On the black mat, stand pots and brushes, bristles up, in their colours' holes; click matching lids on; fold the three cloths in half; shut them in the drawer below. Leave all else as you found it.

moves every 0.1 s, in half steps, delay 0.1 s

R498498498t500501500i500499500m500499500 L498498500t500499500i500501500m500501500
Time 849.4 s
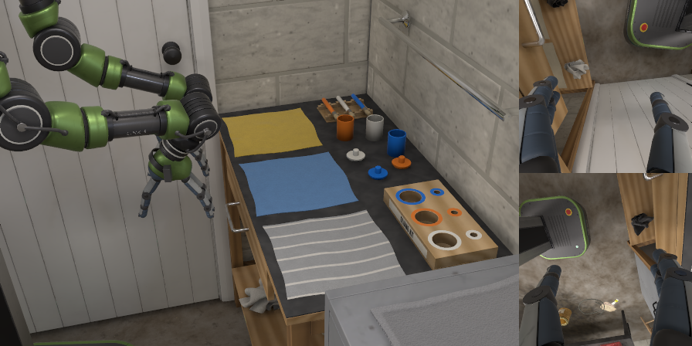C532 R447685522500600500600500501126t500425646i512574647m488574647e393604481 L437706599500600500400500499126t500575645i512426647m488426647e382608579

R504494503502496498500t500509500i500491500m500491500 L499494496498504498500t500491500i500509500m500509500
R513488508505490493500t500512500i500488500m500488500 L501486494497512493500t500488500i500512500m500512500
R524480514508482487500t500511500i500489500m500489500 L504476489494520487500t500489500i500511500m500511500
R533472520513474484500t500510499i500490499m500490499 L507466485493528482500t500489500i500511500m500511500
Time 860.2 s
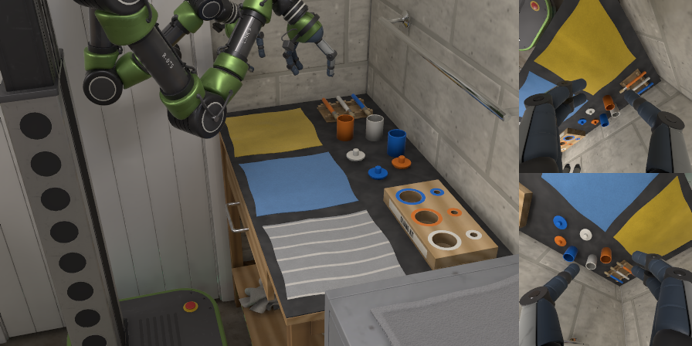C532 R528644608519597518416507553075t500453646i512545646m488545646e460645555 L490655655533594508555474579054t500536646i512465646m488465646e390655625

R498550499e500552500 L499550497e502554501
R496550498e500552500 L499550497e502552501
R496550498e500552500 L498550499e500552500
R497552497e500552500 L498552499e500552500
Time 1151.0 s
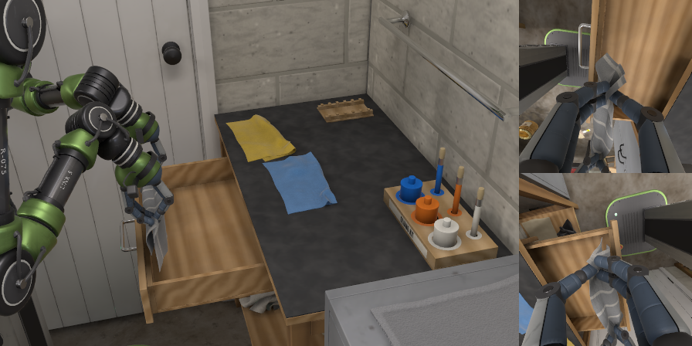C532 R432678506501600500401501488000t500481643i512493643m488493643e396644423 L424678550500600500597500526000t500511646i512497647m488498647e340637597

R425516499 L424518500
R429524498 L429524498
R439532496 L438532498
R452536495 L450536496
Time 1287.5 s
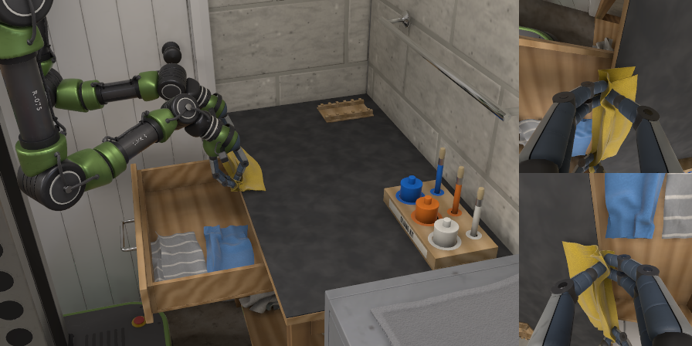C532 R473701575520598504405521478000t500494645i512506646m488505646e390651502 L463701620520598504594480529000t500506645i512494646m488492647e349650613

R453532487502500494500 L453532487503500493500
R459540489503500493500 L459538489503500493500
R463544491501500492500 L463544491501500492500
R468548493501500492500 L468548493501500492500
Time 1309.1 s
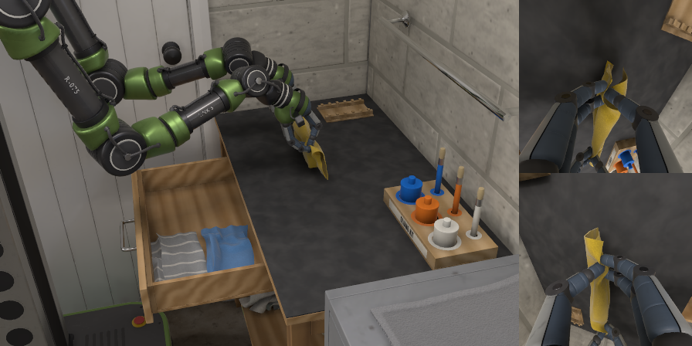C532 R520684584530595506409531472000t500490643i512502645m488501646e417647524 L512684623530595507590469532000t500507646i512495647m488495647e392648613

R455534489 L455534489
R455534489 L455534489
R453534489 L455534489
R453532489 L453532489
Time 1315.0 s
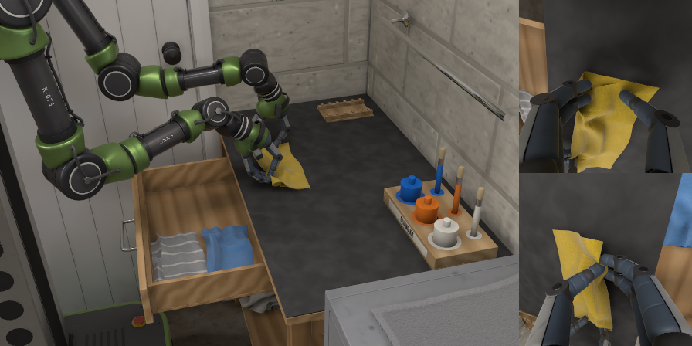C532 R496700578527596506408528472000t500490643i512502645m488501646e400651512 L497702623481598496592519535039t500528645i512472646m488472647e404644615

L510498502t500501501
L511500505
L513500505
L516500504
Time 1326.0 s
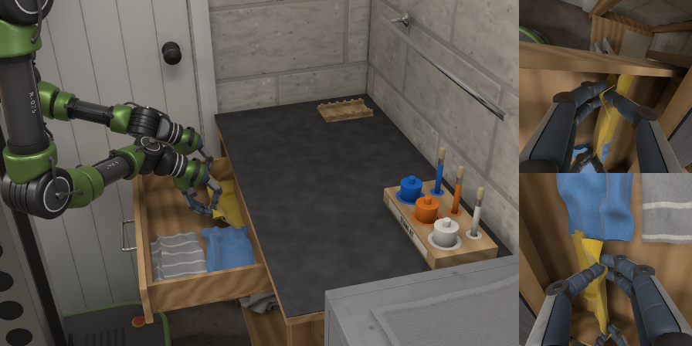C532 R457725577533594507408534479000t500490643i512502645m488501646e388651495 L449724618533594507590466528000t500505645i512494647m488494647e335646616

R463530491498500506500 L463534491498500504500
R457520488499500508500 L455524489500500506500
R453512489499500508500 L451514488499500508500
R453506489499500508500 L453508489499500508500
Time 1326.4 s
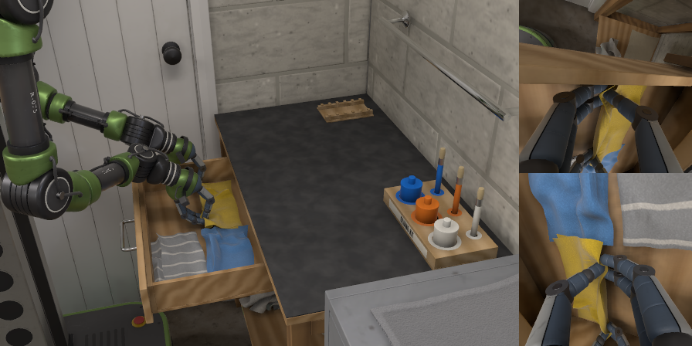C532 R450729575530595507407530478000t500490643i512502645m488501646e388650493 L442729616530595507591469528000t500505645i512494647m488494647e332645618

R457504488499500508500 L459504489497500507500
R469502491499500508500 L466502492497500507500
R478500495 L476500494
R486500496 L484500496500500504500
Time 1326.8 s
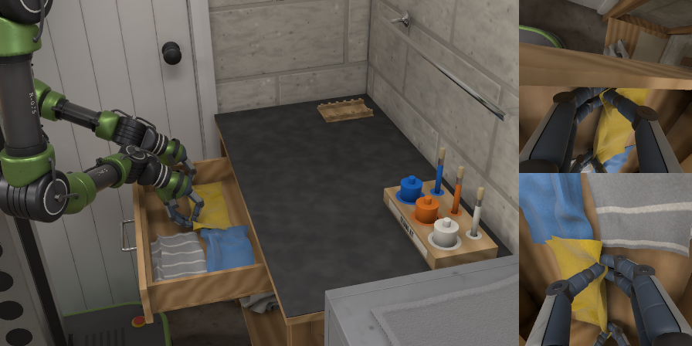C532 R444730574526596506406527478000t500490643i512502645m488501646e388650490 L437730615527596506592473529000t500505645i512494647m488494647e330643620

R490500498499500502500 L490500498
R494500498 L494500500
hold
hold
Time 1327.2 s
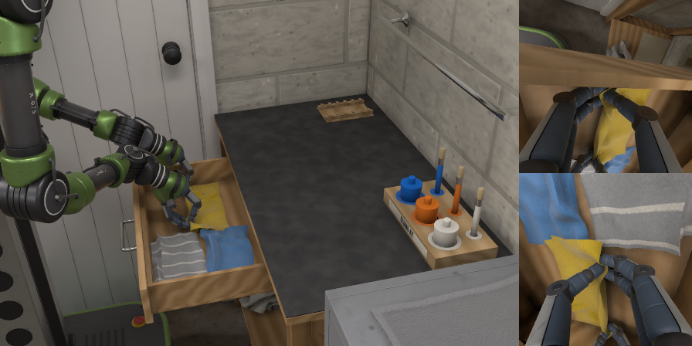C532 R443730573525597506406526478000t500490643i512502645m488501646e388650490 L435730614525597506592474529000t500505645i512494647m488494647e329643621

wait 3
L500500500
R501500498
hold
hold
L500500500
hold
hold
R497498501500502504500t500520489i500484491m500482489 L498502499498502504500t500475484i500520489m500520489
R496498500498502510500t500508496i500498497m500497496 L494502498498502510500t500491493i500507495m500507495
R494496500496502516500t500493501i500514501m500513500 L493500497496502514500t500510499i500491499m500491499
R492496499496500520500t500488502i500519501m500519500 L491500496497500518500t500516500i500485500m500486500
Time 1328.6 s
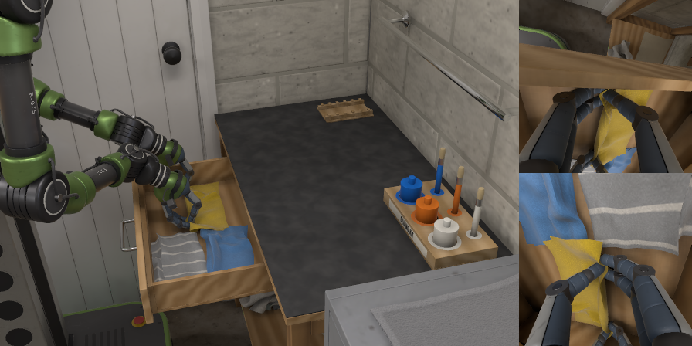C532 R442730573522598505405522478000t500491643i512503645m488503646e388650490 L434730614522597505593478528000t500506645i512493646m488493646e329643620

R490496498495500522500t500485504i500520502m500520501 L489498495497500518500t500518501i500484501m500484501
R487496499495500522500t500491502i500511501m500512501 L487496495496500520500t500512501i500489501m500490501
R486496498495500522500i500504500m500504500 L484494496496500520500t500504500i500496500m500496500
R484494497495500522500 L483492495494500519500
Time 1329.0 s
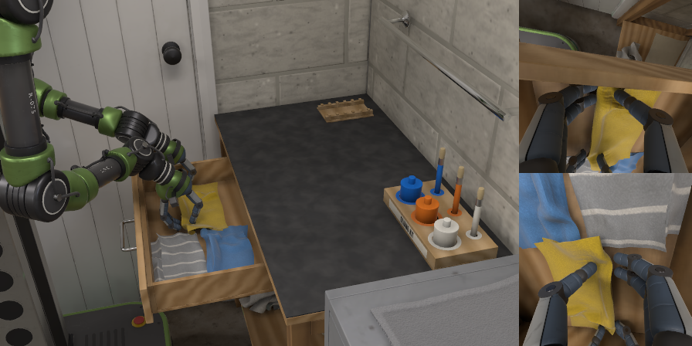C532 R440729573509600502403509478027t500478646i512522647m488522647e387650492 L432730614511599503595489529027t500523645i512478647m488479647e331644619

R482494497496500520500i500499500 L481494494495500517500t500499500i500501500
R480494496497500518500 L482494492496500516500
R482496497498500514500 L483496493496500514500
R484496497497500512500 L487496495497502512500
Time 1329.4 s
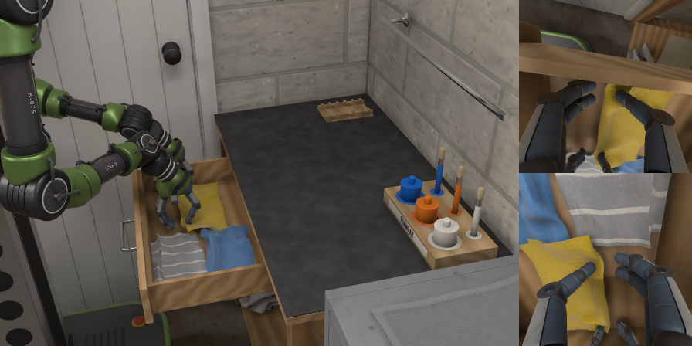C532 R438729573499600500402499478026t500477646i512521646m488521646e387650493 L429729613502600500596498529027t500522645i512479646m488479646e331644618

R487498499 L491498496
R490498498498500504500 L492498499500500504500
R494492500t500501500 L494492498
R496484498 L496482498
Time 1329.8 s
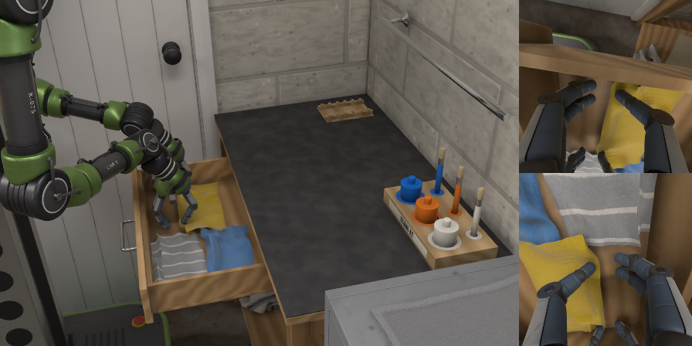C532 R435728572494600498403493478026t500477646i512521647m488521646e387650493 L427729612497600499596503528026t500522645i512479646m488479646e331644618

R502470501 L502468501
R507456499 L506456500
R512440497 L513440501
R517426490 L515426500
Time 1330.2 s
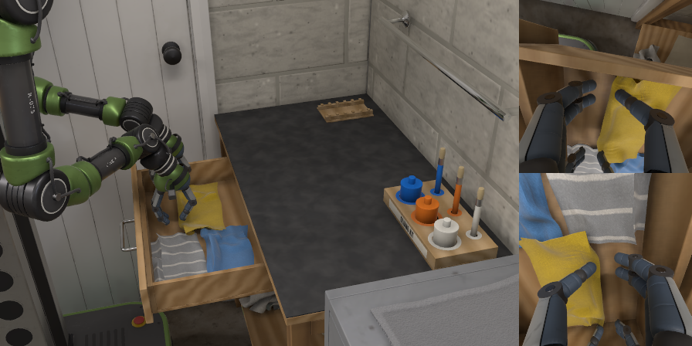C532 R435724572493600498403493478026t500478646i512521647m488521646e387650492 L428724612497600499596503529026t500522645i512479646m488479646e331644618

R521414485 L519414497
R523408481 L519408495
R525410478 L521410496
R525418478 L519416495
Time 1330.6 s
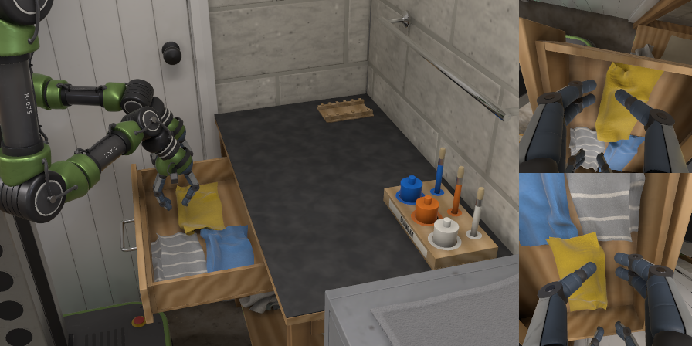C532 R439710570494600499403493478025t500478646i512521647m488521646e385650491 L431711612497600499596503529026t500522645i512479646m488479646e331644618

R519434480 L517434496
R515454485 L512454497
R508474491 L508474497
hold
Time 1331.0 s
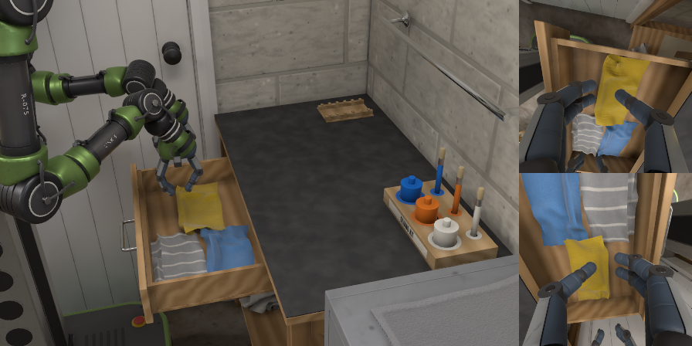C532 R443698567493600499403493478025t500478646i512521647m488521646e384650491 L434698611497600499596503529026t500522645i512479646m488479646e334645618

hold
hold
hold
B498498500
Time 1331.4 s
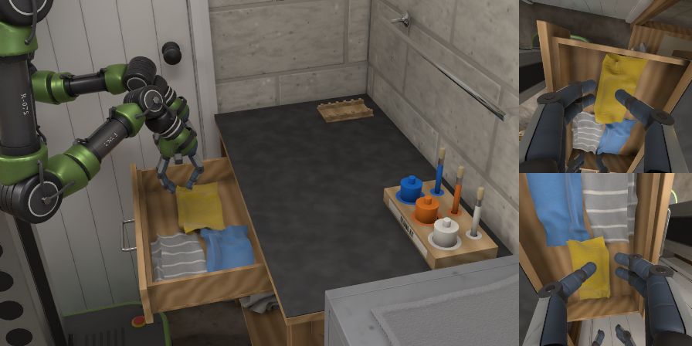C532 R443697566493600498403493478025t500478646i512521647m488521646e384650491 L434697611497600499596504529026t500522645i512479646m488479646e334645618

B490491500
B480481500
B471472500
B464464500
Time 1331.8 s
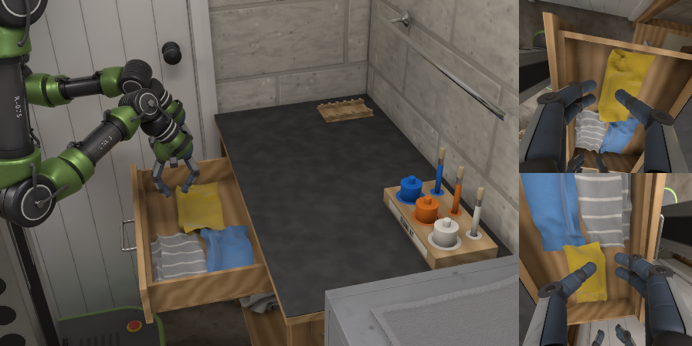C532 R438697559493600498403493478025t500478646i512521647m488521646e378650482 L429698603496600499596504529026t500522645i512479646m488479646e328645609

B458460500
B456458500
B458459500
R501500503 B462463500
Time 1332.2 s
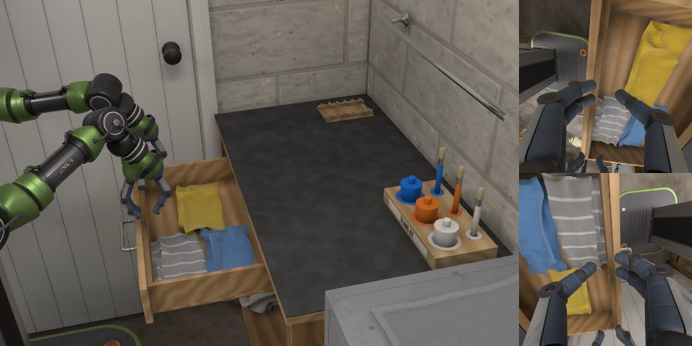C532 R425697538494600499403493478025t500478646i512521647m488521646e367650466 L416697583497600499596503529026t500522645i512479646m488479646e317645593

B468469500
B475476500
B485485500
hold
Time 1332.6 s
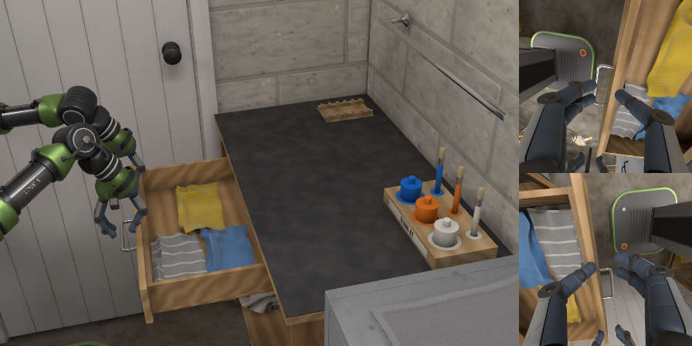C532 R414697522494600499403494478025t500478646i512521647m488521646e355650447 L406697566497600500596503529026t500522645i512479646m488479646e306645574

hold
L498506504499502497500t500499500i500501500m500501500 B500500500
L486508496501502492500t500496500i500505500m500505500
L472512488504504486500
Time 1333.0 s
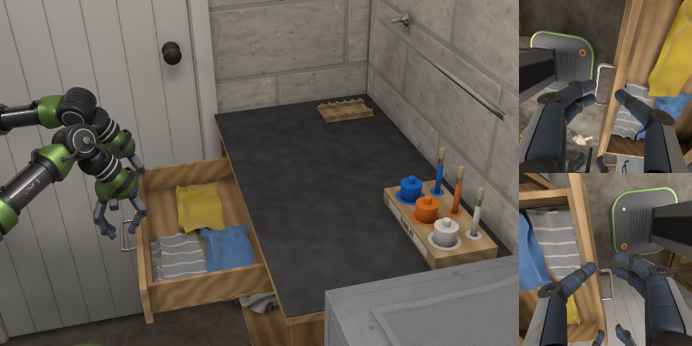C532 R415697523493600498403493478025t500478646i512521647m488521646e355650447 L406698567497600499596503528025t500522645i512479646m488479646e305645574

L465516485506504481500t500496500i500505500m500505500
L462520486504504480500t500496500i500505500m500505500
L463524489505504478500t500496500i500505500m500505500
L464524492505504478500t500496500i500505500m500505500
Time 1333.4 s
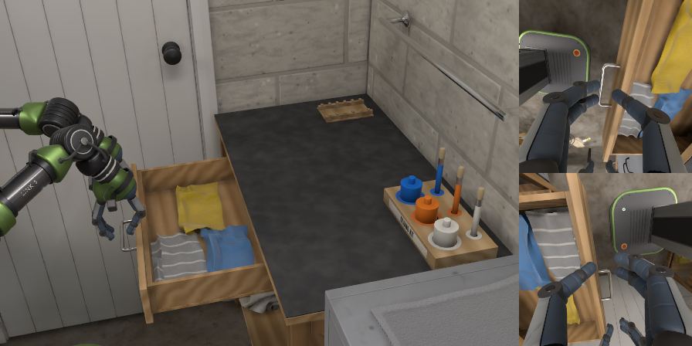C532 R414697522494600498403493478025t500478646i512521647m488521646e355650447 L400701565509600502596490526013t500516645i512486647m488486647e295639581

L465526490505506478500t500496500i500505500m500505500
L466528488504506480500t500496500i500505500m500505500
L470532489504504480500t500496500i500505500m500505500
L476536490505502478500t500496500i500505500m500505500
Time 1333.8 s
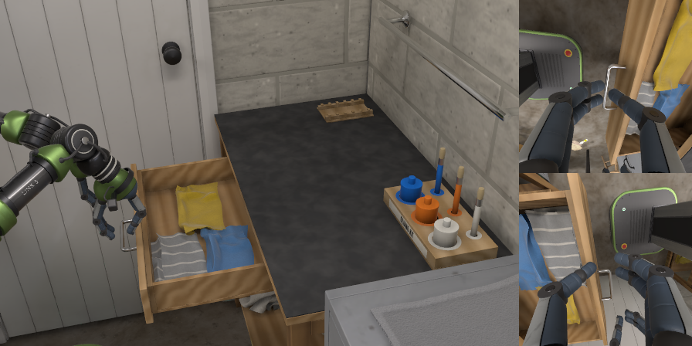C532 R415697522494600498403493478025t500478646i512521647m488521646e355650447 L394706563522598505595478523003t500512645i512492647m488491647e290634592

L480540491505502478500t500496500i500504500m500505500
L484544491505502478500t500496500i500503500m500503500
L488546493505500478500t500496500
L492550494505500478500t500498499i500503499m500503499
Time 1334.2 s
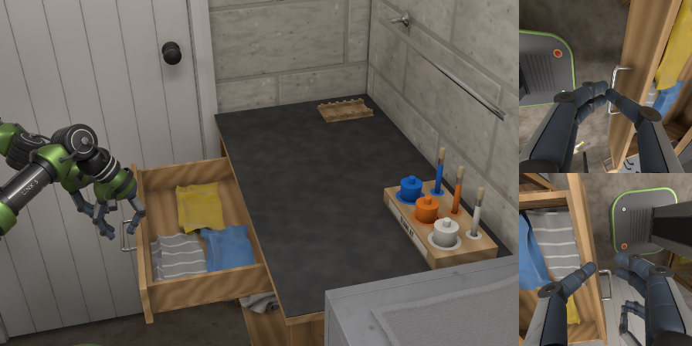C532 R415697522494600498403493478025t500478646i512521647m488521646e355650447 L392713562534594508591465521000t500507645i512495647m488495647e297633606

L494552493505500478500t500493497i500507497m500507497
L496556494504500480500t500489494i500510495m500510495
L500558496503500484500t500491496i500507497m500507497
L503554497504500486500t500499500i500501500m500501500
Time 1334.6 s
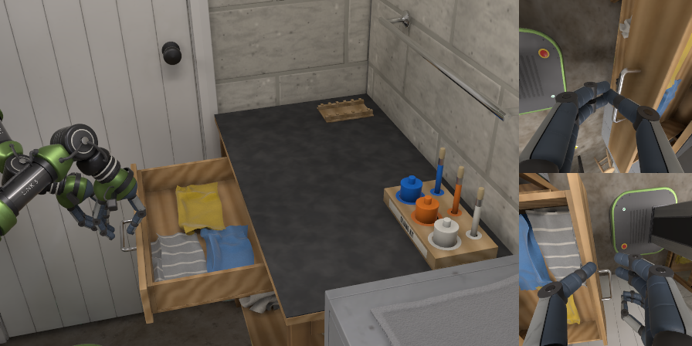C532 R415697522494600498403493478025t500478646i512521647m488521646e355650447 L391723562545589510587454520000t500505644i512498646m488498646e309635612

L503546497502500490500
L503536499503500493500
L502524501502500494500
L500516500
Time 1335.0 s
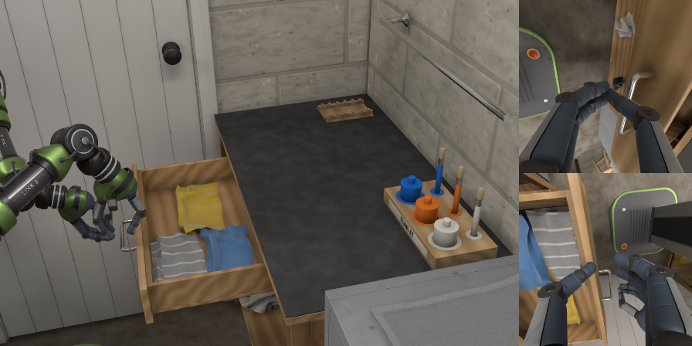C532 R415697522494600498403493478025t500478646i512521647m488521646e355650447 L392730562550586511584449519000t500506645i512497646m488497646e315638611

L501510498m500501499
hold
hold
L498500499
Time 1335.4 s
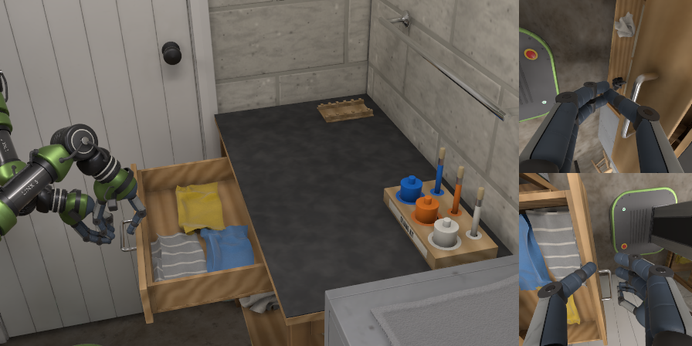C532 R415697522494600498403493478025t500478646i512521647m488521646e355650447 L392731561550586511584449519000t500506645i512497646m488497646e315639610

Lm500502499
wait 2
L506498500
L512498503
L516496503
L516496504
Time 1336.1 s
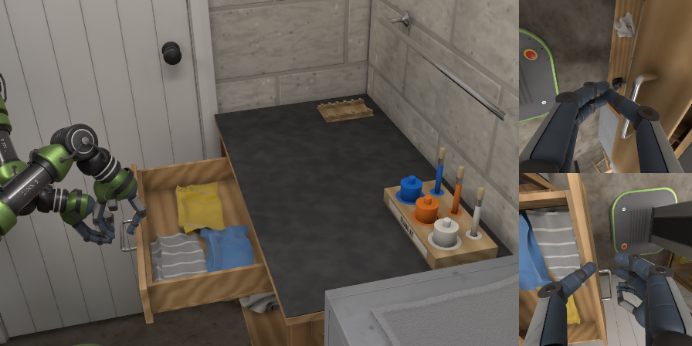C532 R415697522493600498403493478025t500478646i512521647m488521646e355650447 L393731562550586511584449519000t500506645i512497646m488497646e314639609

L516496503
L516498504
L518500503
L518500503501498498500
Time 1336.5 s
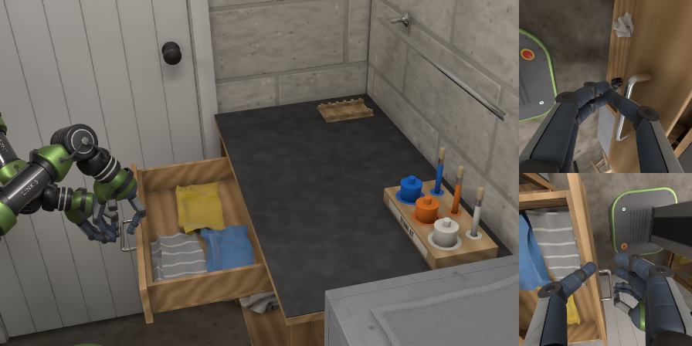C532 R415697522494600498403493478025t500478646i512521647m488521646e355650447 L396730562550586511584449519000t500506645i512497646m488497646e309639605

L523500503
L528500505
L534500508498500499500
L540500508
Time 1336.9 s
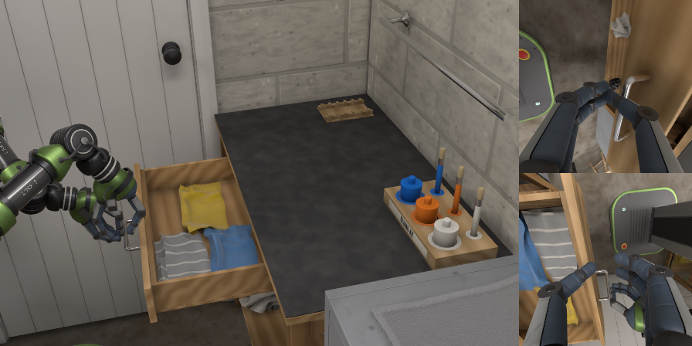C532 R414697522494600498403493478025t500478646i512521647m488521646e355650447 L400730563550585512583448519000t500504644i512496647m488496646e305640598

L544500508501500498500
L550500510501500498500
L556500511
L560500512
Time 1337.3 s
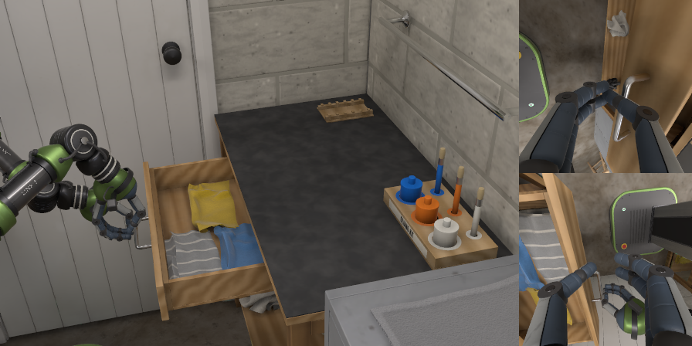C532 R414697522494600498403493478025t500478646i512521647m488521646e355650447 L407730565551585512583447519000t500504644i512496647m488496646e303642589

L564500514501500498500
L565500515
L565500515501500498500
L565500515501500498500
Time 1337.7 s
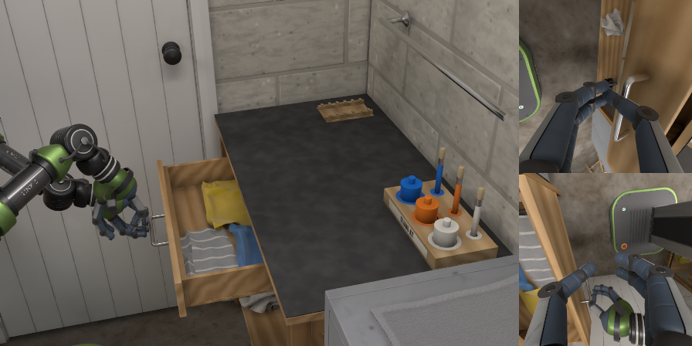C532 R415697522494600498403493478025t500478646i512521647m488521646e355650447 L417730567552585512582447519000t500504644i512496647m488496646e307645580

L565500515
L567500515501500498500
L567500515
L568500514499500497500
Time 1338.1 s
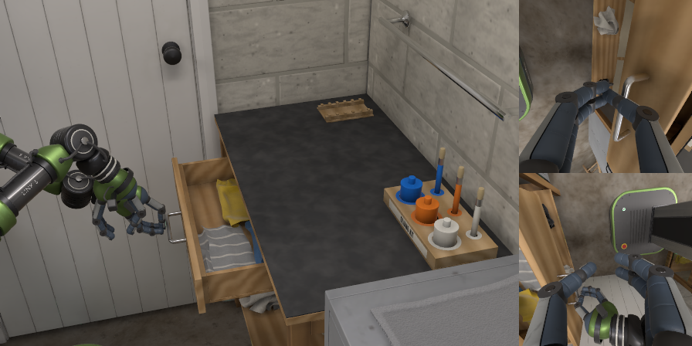C532 R415697522494600498403493478025t500478646i512521647m488521646e355650447 L426730569553584512582446519000t500504644i512496647m488496646e312647575

L566500513
L565500515499500497500
L564500514501500498500
L562498513
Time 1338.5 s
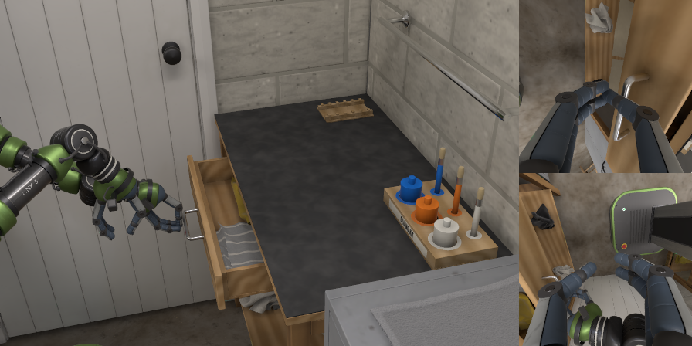C532 R415697522494600498403493478025t500478646i512521647m488521646e355650447 L437730572554583512581445519000t500504644i512496647m488496646e320649572

L558498512501498498500
L556498511
L550500510501500498500
L546500509
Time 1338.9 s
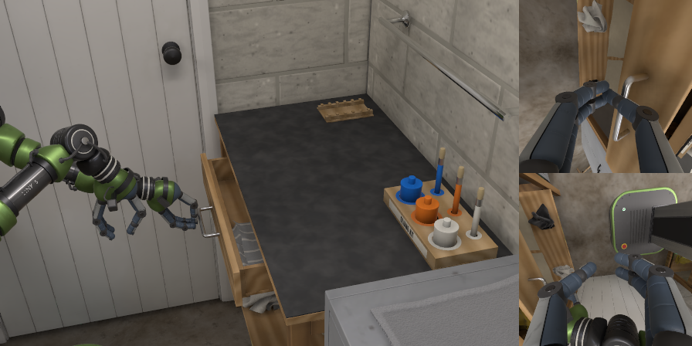C532 R415697522494600498403493478025t500478646i512521647m488521646e355650447 L448730574555583513581444519000t500504644i512496647m488496646e330651570

L538500507501500498500
L534498508
L530498506
L526498505
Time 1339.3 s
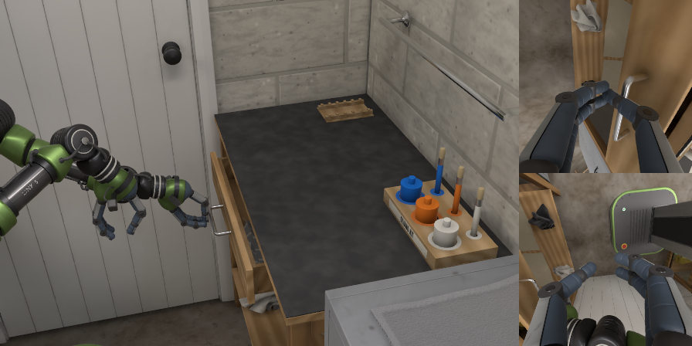C532 R415697522494600498403493478025t500478646i512521647m488521646e355650447 L453731575555582513580443518000t500504644i512496647m488496646e334651569

L520500504
L516500503
hold
L506500500
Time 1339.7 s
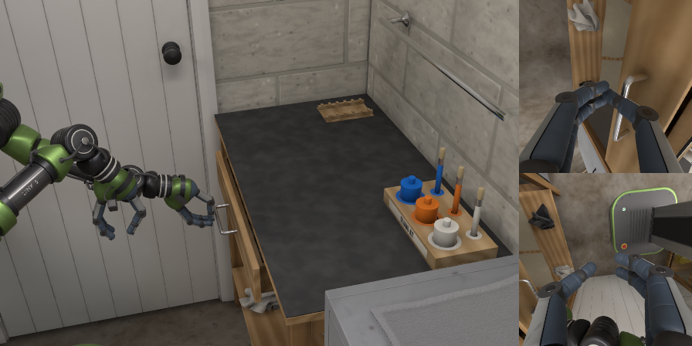C532 R415697522494600498403493478025t500478646i512521647m488521646e355650447 L457730576555582513580443518000t500504644i512496647m488496646e337651569

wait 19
Lt500501500i500502499m500502500
hold
Lm500502499
L503498499t500500501
Lt500499500m500502499
L506498500t500499500
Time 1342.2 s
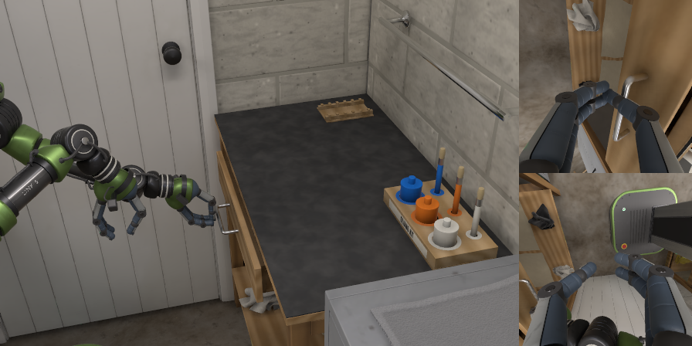C532 R415697522493600498403493478025t500478646i512521647m488521646e355650447 L457730576555582513580443518000t500504644i512496647m488496646e338651569

L508500501t500501500
L513500501t500501500
L514500502
L514498502
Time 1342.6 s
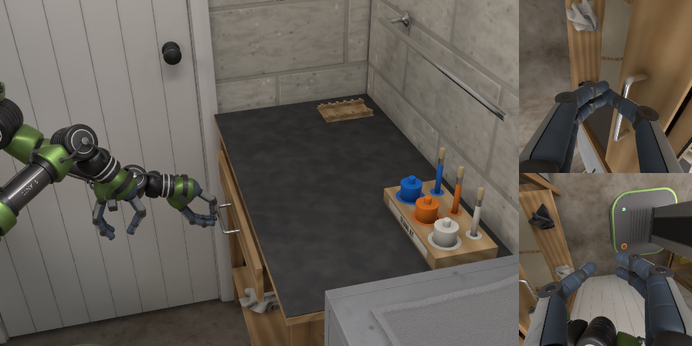C532 R415697522494600498403493478025t500478646i512521647m488521646e355650447 L459731576555582513580443518000t500504644i512496647m488496646e339651569

L514498502
L514498502
L514498502
L513500501
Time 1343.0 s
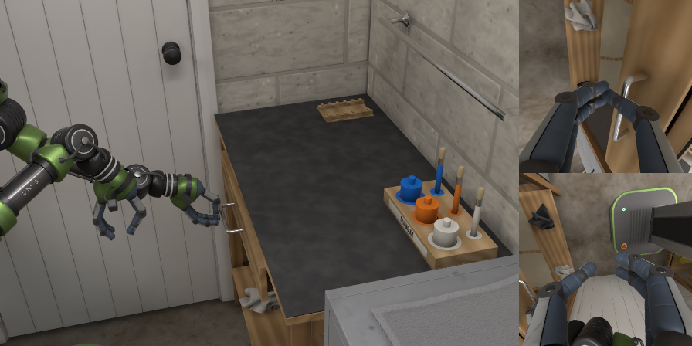C532 R415697522493600498403493478025t500478646i512521647m488521646e355650447 L461730577555582513580443519000t500504644i512496647m488496646e341651569

L513500501
L513498501
L513498501
L510498502
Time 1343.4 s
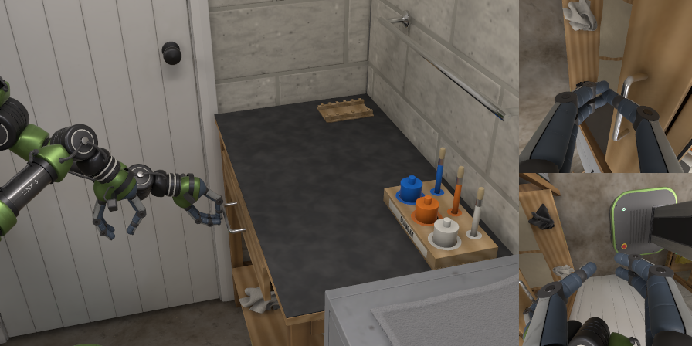C532 R415697522494600498403493478025t500478646i512521647m488521646e355650447 L462730577555582513580443519000t500504644i512496647m488496646e343651569

L510500502
L508500501
L508500501
L508500501
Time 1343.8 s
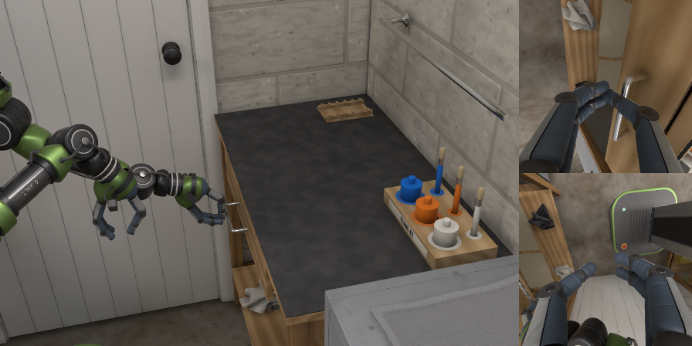C532 R415697522494600498403493478025t500478646i512521647m488521646e355650447 L463730577555582513580443518000t500504644i512496647m488496646e344651569

L508500501
L508500501
L508500501
L510500502
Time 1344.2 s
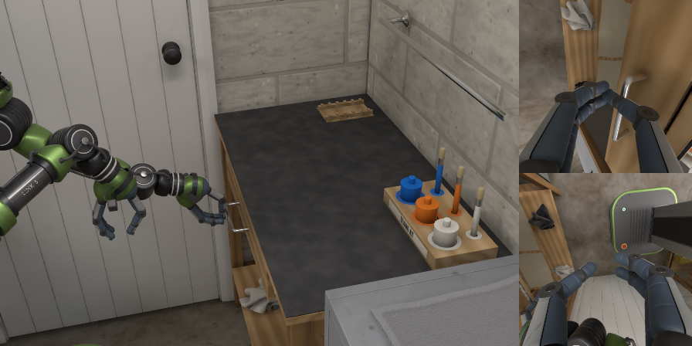C532 R415697522494600498403493478025t500478646i512521647m488521646e355650447 L464730578556582513580443518000t500504644i512496647m488496646e345651569

L511500500
L513500501t500501501
L514500502
L500500500
Lt500503501
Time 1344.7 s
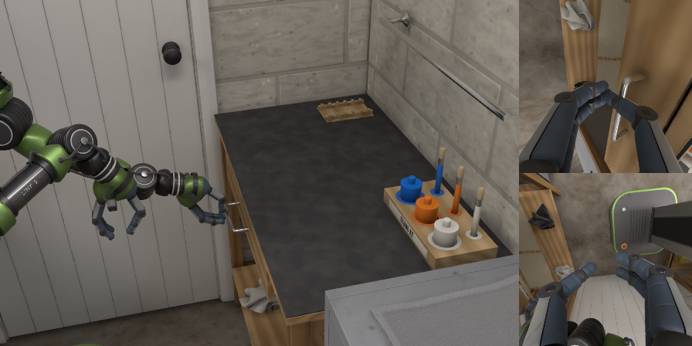C532 R414697522494600498403493478025t500478646i512521647m488521646e355650447 L464730578556582513580443518000t500502643i512495647m488495647e345651569

hold
hold
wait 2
Rt500499500i500501500m500501500 L503500499
R499500497t500490500i500509500m500509500 L491500496t500508504i500495502m500494502
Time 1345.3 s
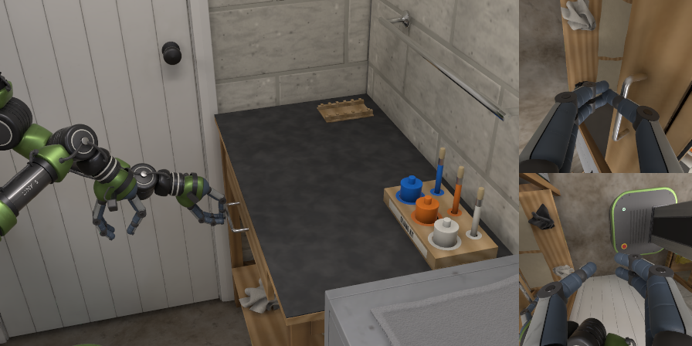C532 R415697522494600498403493478025t500478646i512521647m488521646e355650447 L464730578555582513580443518000t500504644i512496647m488496647e344651569

R500500496t500482500i500518500m500517500 L478498495t500531508i500470507m500470507
R501500492t500476500i500524500m500524500 L458496491t500560505i500442504m500442504
R501498487t500473500i500527500m500527500 L445492492t500561500i500442499m500442499
R502498486t500472500i500528500m500528500 L442480493499500502500t500559491i500455493m500455493
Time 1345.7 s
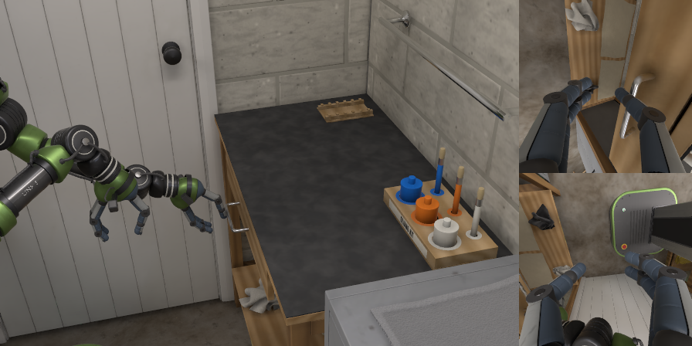C532 R415697521493600498403493478072t500455646i512544647m488544647e355650446 L457732576554583513581444519071t500537653i512450653m488449653e338652569

R504498486t500474500i500528500m500529500 L446470495498498506500t500554484
R504500486t500482500i500522499m500522499 L449462498497498507500t500549480
R505500487t500488499 L442468499495498513500t500520491
R504500486t500494499 L441466501496498516500t500494503
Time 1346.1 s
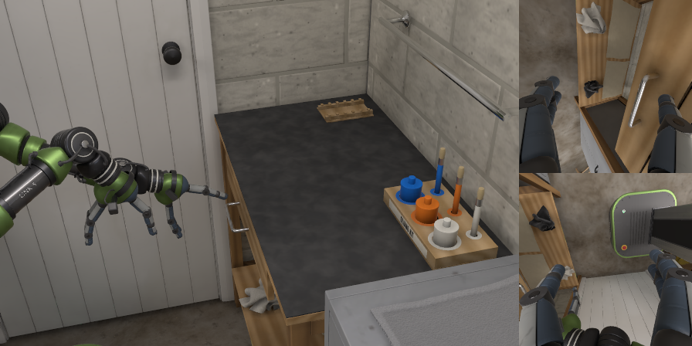C532 R416697519493600498403493478126t500428646i512573647m488573646e353649446 L448726576551585512583448520126t500591637i512427647m488427647e327651570

R504500486501502498500m500501500 L441464501496498516500t500485509
R502500486 L441462501496500516500t500487507
R504498486 L440462503496500516500
R504498486499502497500 L440462503495498517500
